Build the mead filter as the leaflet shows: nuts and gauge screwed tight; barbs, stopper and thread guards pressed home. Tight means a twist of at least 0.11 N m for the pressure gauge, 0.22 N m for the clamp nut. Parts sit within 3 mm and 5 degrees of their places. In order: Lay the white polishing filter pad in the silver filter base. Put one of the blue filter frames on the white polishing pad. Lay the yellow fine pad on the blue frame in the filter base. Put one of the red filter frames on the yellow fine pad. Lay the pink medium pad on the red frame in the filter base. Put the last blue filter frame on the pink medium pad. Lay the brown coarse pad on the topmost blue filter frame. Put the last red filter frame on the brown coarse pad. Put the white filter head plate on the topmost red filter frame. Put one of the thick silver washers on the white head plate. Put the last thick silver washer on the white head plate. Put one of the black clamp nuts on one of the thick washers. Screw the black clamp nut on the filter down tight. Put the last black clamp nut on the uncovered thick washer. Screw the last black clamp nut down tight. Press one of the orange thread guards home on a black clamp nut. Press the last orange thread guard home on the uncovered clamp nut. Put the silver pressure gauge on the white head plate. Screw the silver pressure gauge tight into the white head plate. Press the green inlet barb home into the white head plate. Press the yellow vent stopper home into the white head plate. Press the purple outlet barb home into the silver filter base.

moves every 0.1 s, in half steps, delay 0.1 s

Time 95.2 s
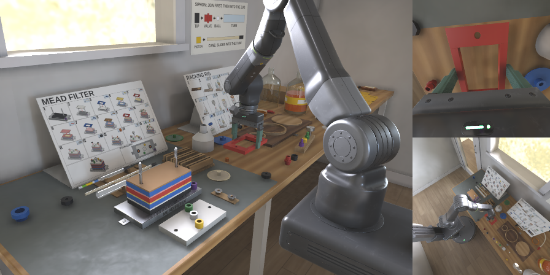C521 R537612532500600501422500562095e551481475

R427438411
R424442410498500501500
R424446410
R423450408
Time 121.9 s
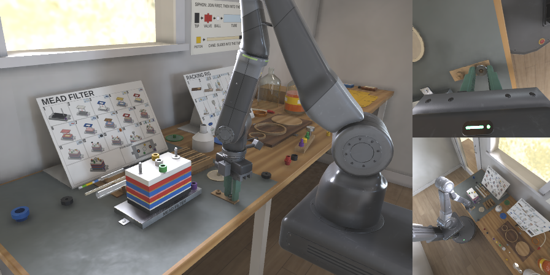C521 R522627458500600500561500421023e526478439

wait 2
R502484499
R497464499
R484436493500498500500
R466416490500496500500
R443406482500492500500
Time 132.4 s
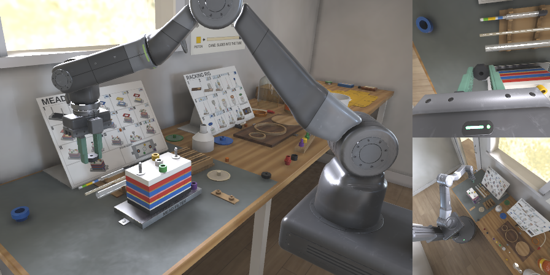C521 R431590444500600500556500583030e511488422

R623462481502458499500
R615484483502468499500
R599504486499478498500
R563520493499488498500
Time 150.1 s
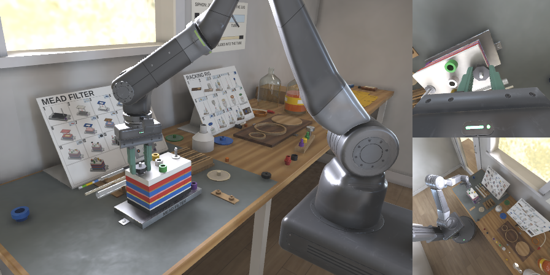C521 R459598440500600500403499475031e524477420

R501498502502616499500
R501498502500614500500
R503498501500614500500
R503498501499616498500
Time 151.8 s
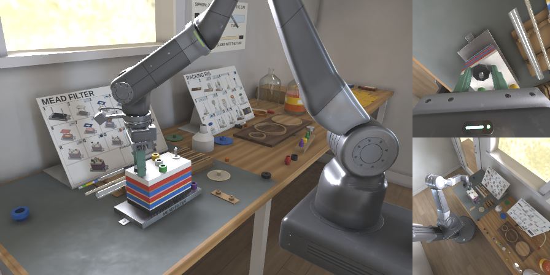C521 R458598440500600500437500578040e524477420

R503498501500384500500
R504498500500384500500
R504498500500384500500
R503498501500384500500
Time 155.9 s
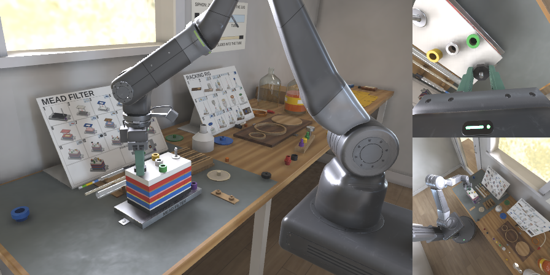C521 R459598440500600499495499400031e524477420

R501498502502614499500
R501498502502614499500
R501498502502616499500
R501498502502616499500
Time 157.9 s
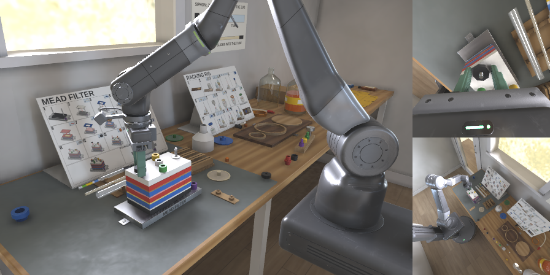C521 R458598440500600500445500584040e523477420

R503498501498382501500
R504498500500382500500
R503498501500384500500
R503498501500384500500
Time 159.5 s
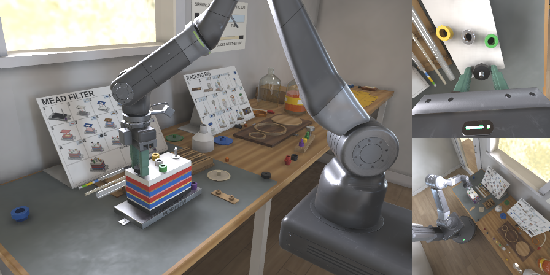C521 R458598440500600500576500435040e523477420

R502498499498384501500
R502498499500392500478
R503498501500430500500
R503498501
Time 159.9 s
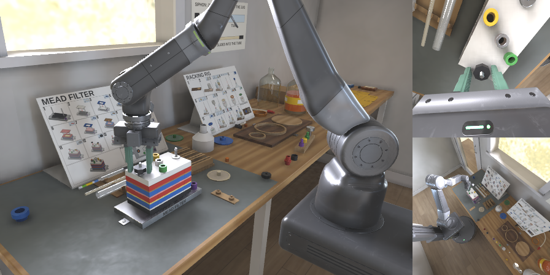C521 R458598440500600500600500510040e523477420

R503498501501496502500
hold
hold
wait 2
R502498499501546502500
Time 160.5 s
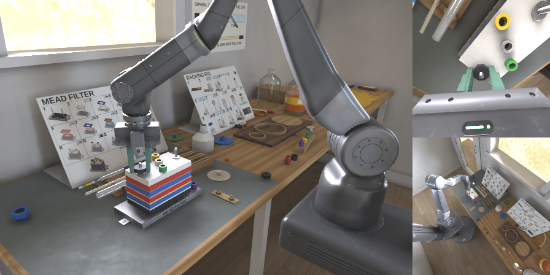C521 R459598440501600500599499514031e523477420

R502498499501590502500
R502498499501610502500
R500498500501612502500
R500498500501612502500
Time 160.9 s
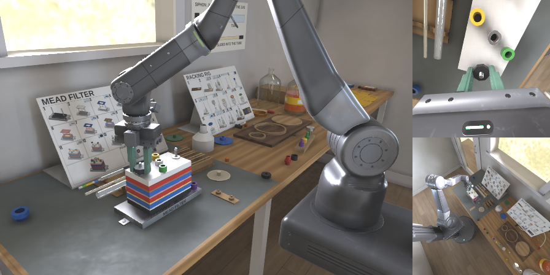C521 R459598440500600500589499455031e523477420

R501498502501612502500
R501498502503614501500
R500498500502614499500
R500498500502612499500
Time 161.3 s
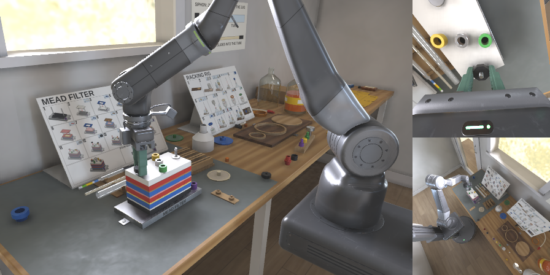C521 R459598440500600499518499402031e523477420

R500498500502612499500
R501498502502612499500
R501498502502612499500
R501498502502612499500
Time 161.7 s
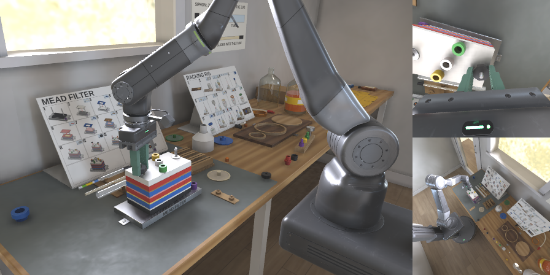C521 R459598440500600499441499419031e524477420

R501498502502614499500
R501498502502614499500
R501498502502606499500
R503498501501568497500
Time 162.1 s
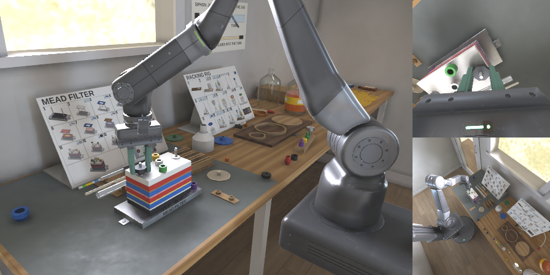C521 R459598440499600500403499477031e524477420

R503498501499528498500
hold
hold
R503498501499530498500
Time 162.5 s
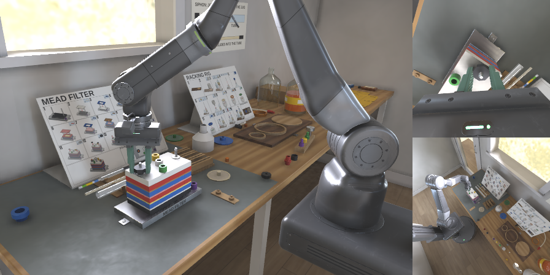C521 R459598440500600500400500496031e524477420

R503498501499558498500
R503498501499570498500
R503498501499568498500
R503498501499544498500
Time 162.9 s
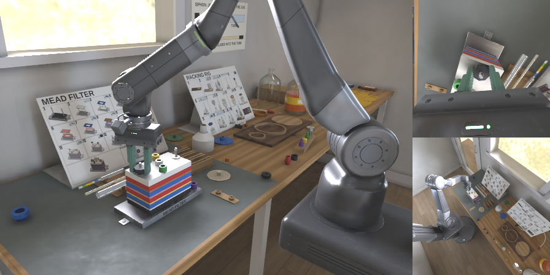C521 R459598440500600500406500533031e524477420

R503498501499518498500
hold
hold
R503498501500502500511
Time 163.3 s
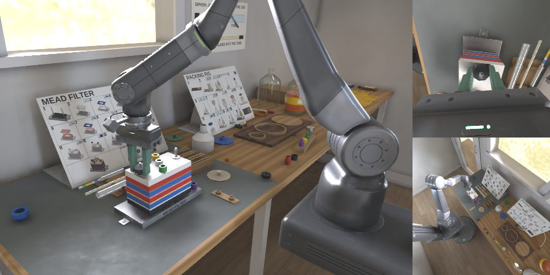C521 R459598440500600500411500545031e523477420

hold
hold
hold
hold
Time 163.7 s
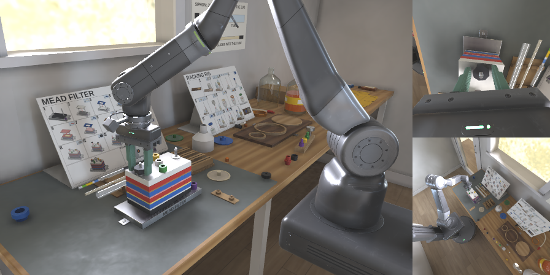C521 R459598440500600500411500546042e524477420

hold
R503484501
R503466501
R509440504
R519424509500498500500
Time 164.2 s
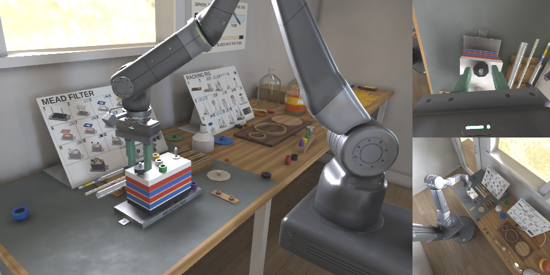C521 R459590441500600500411500545042e527474420

R546426527500494500500
R574444543500490500506
R598472556500482500500
R608498562500474500500
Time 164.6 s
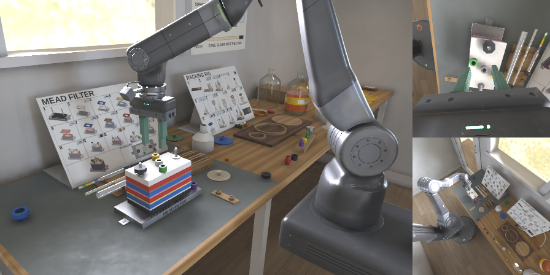C521 R473580449500600500408500538042e542466422

R611516563499470498500
R610526561499468498500
R607534560502466499500
R605540561502466499500
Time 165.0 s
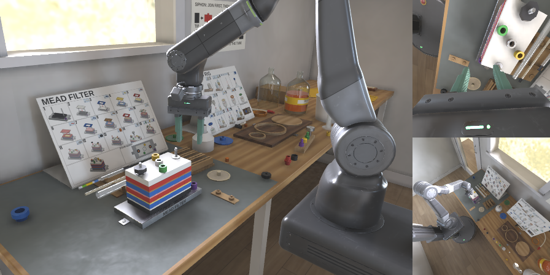C521 R496586462500600500401500516048e552462427

R604544559502466499500
R604546559500468500500
R602550559500468500500
R600554560502466499500
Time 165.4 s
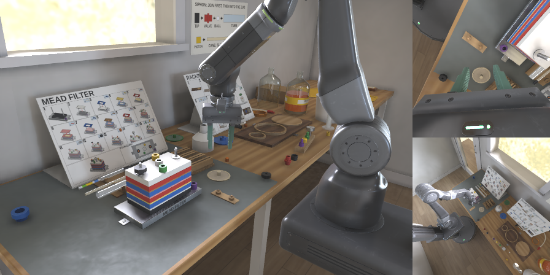C521 R518595474499600499400499492048e555462434

R599556558502466499500
R598558556502468499500
R596560557502472499500
R595562555502476499500
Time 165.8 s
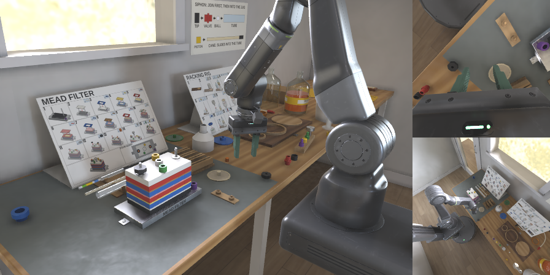C521 R538608486500600500405499469048e554466448

R585562550502484499500
R573558541502490499500
R548544527
R525530515502498499500
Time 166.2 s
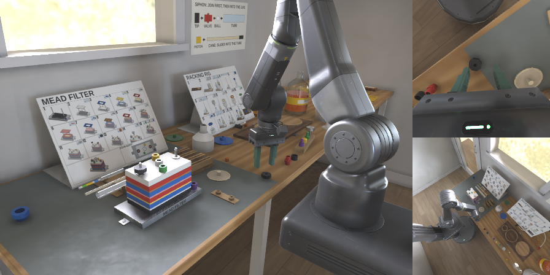C521 R554620495499600500408499461048e554474465

R510516506
hold
hold
R499498498500500500500
hold
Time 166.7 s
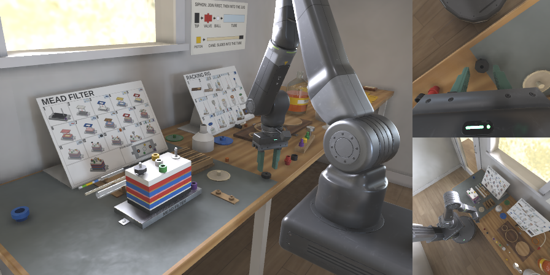C521 R555622496500600500408500460048e554475467

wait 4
R499500498
hold
hold
R501498497
hold
R501500497500492500500
R500504500500476500500
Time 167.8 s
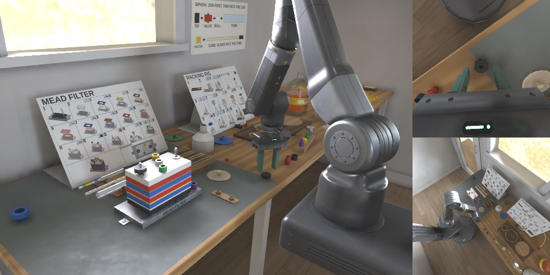C521 R555622496500600500408500460048e554475467

R500508500500452500500
R500514500500428500500
R501518497500428500500
R501522497500450500500
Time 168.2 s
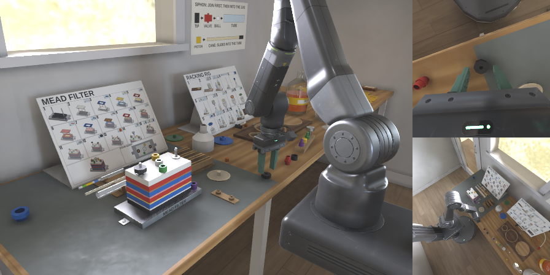C521 R554624496500600500431500428048e552477470

R501522497500474500500
R500520500
R500512500500498500470
R501506497
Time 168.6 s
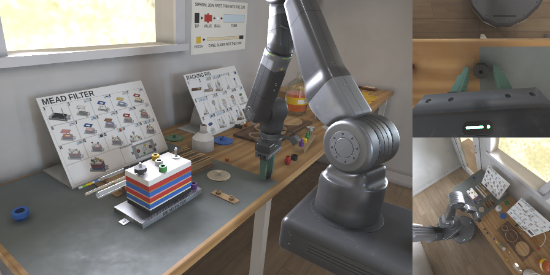C521 R554629496500600500445500417048e550481473

hold
hold
hold
hold
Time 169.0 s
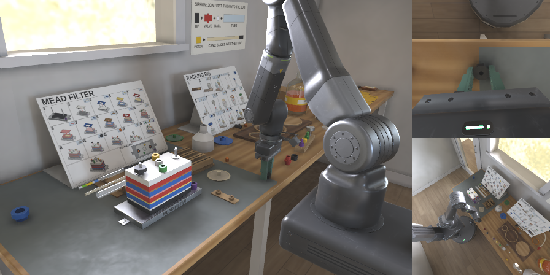C521 R554629496500600500445500417031e549481474

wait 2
R499484498
R493466495500498500500
R471446487500486500500
R447432478500468500500
R429426470501438502500
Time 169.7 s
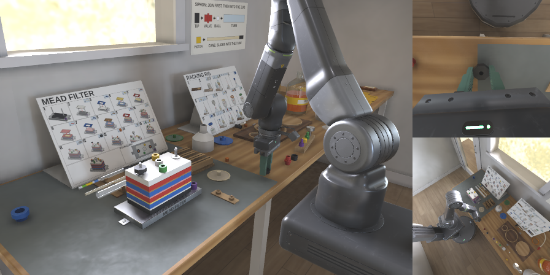C521 R550621494500600500451500413031e552473462

R422430467501412502500
R423438468500398500500
R427444471500392500500
R430448472500390500500
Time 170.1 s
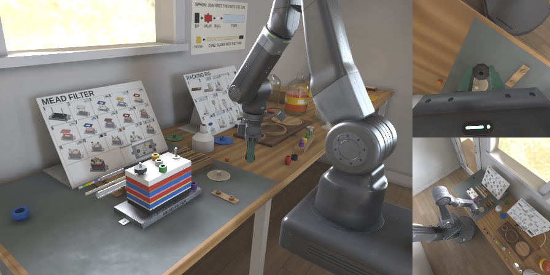C521 R534607488500600500513500401031e553466446

R428450473498390501500
R428452473498390501500
R427454471500390500500
R426456469500390500500
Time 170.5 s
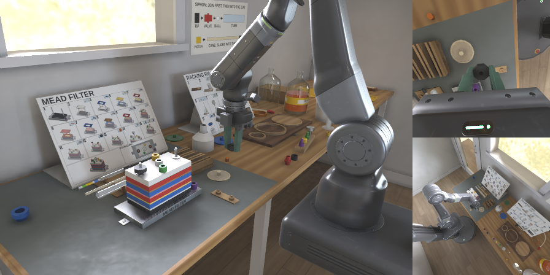C521 R519596482500600500581500442031e553464438

R426458469500390500500
R424460470498390501500
R422462469498390501500
R415466466498392501500
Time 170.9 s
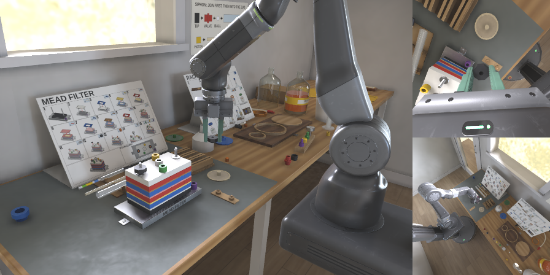C521 R503588476501600500598499519031e551463433

R412474464500400500500
R415494466501424502500
R427516471499450503500
R454528481498474501500
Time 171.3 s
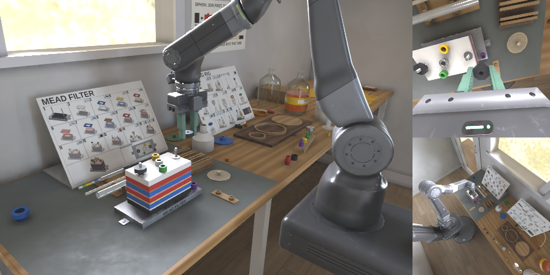C521 R483585468500600501565499576031e543467430

R481530491500490500500
R496518498
R503506501
hold
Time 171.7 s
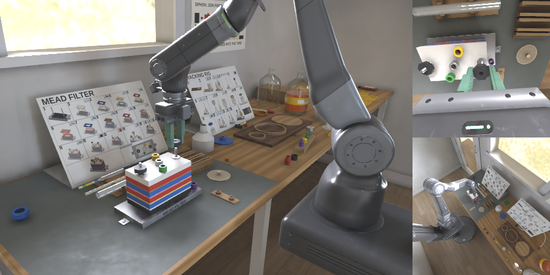C521 R479589467500600501561499579031e538469431

hold
R502498499
hold
hold
R504498500
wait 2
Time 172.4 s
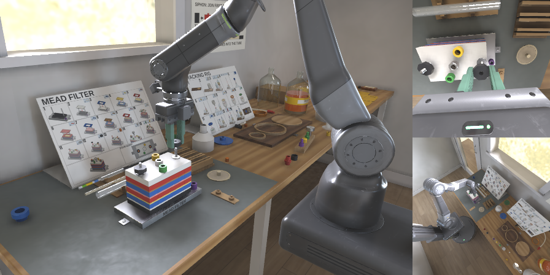C521 R480590467500600501561499579031e539469431

hold
hold
R503502501
R503508501498498501500
R503510501
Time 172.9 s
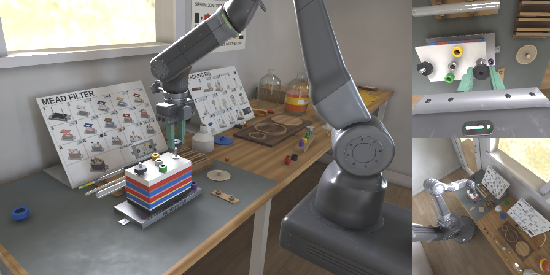C521 R480590467500600500561500579031e538469431

R502510499
R502510499
R502510499
R502510499
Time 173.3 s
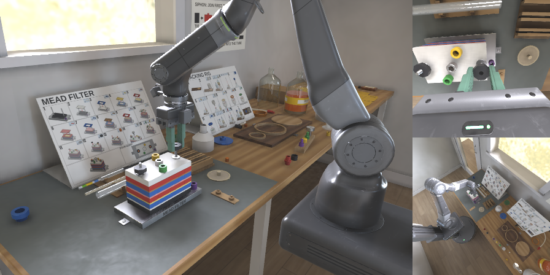C521 R480593467500600500561500580031e537470432

R502510499
R502510499
R502510499
R503510501
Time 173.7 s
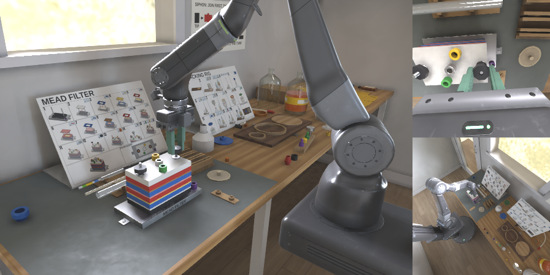C521 R480595467500600500561500580031e535471432

R503510501
R502510499
R502508499
R502498499
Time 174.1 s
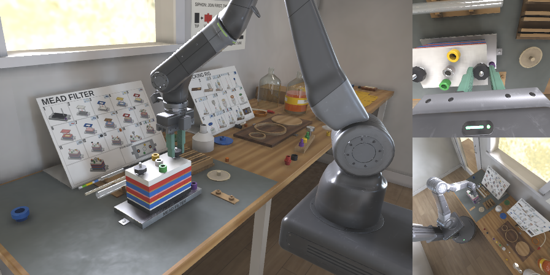C521 R480597467500600500561500580031e534471433

hold
hold
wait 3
R502498499500548500500
R502500499500598500500
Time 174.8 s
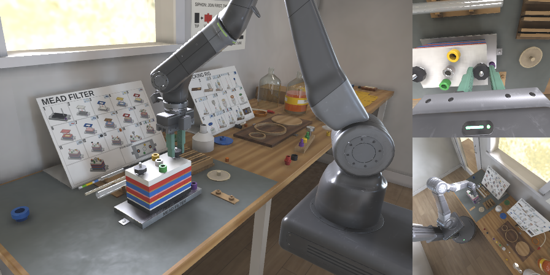C521 R480597467500600500570500571031e534471433

R502500499500618500500
R502500499500620500500
R502500499500620500500
R502500499500620500500
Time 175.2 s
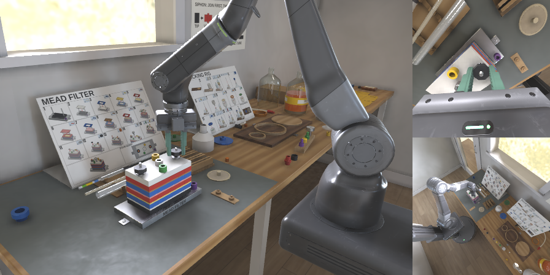C521 R480597467500600500600500503031e534471433

R502500499500620500500
R502500499500620500500
R502500499500622500500
R502500499500622500500
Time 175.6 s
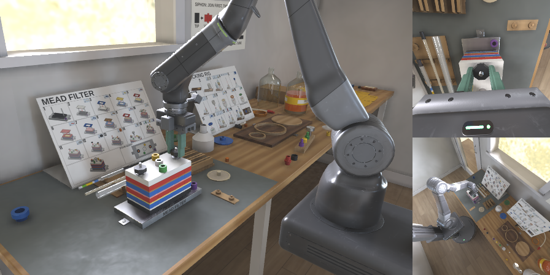C521 R480597467500600500566500425031e534471433

R502500499500620500500
R502500499500620500500
R502500499500620500500
R502500499500620500500
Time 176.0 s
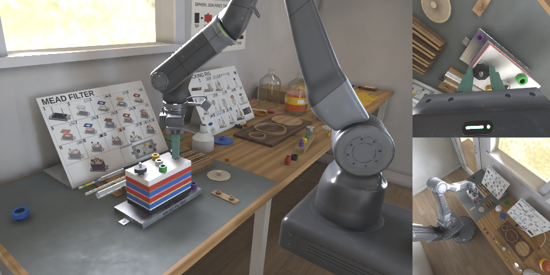C521 R480597467500600500484500401031e534472432

R502500499500620500500
R502500499500620500500
R502500499500622500500
R502500499500622500500
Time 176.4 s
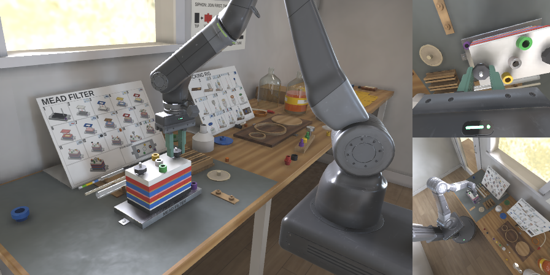C521 R480597467500600500414500450031e534472433

R502500499500620500500
R502500499500620500500
R502500499500620500500
R502500499500620500500
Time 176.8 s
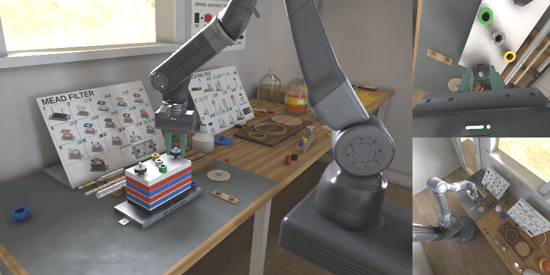C521 R480597467500600500411500545031e534472433

R502500499500620500500
R502500499500622500500
R502500499500622500500
R502500499500612500510
